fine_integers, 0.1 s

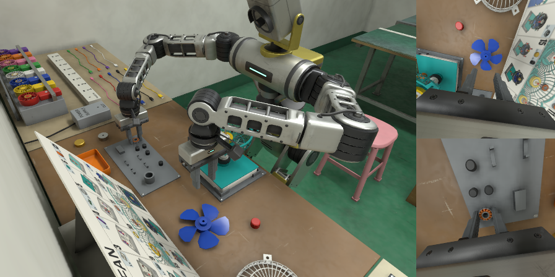R 449 -277 18, 0 0 -100, 100 1 0, 28. L 470 186 196, 0 0 -100, 100 1 0, 38. Base. Camera 780 585 718, -49 -61 -62, -79 61 2
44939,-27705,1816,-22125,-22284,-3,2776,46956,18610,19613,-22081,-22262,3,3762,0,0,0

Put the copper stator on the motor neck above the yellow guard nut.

44729,-27351,2816,-22129,-22278,-3,15,46956,18609,18413,-22082,-22262,2,3762,-10,0,0
